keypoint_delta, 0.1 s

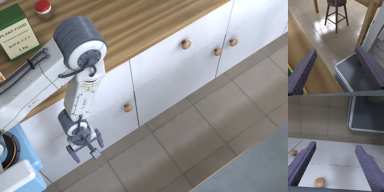R -234 1095 403, 0 100 0, -82 0 -57, 80. L -644 1021 382, 87 49 0, 5 -9 -100, 80. Camera 1867, -4 87 49, 100 5 0

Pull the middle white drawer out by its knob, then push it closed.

R502502502502498501502500501
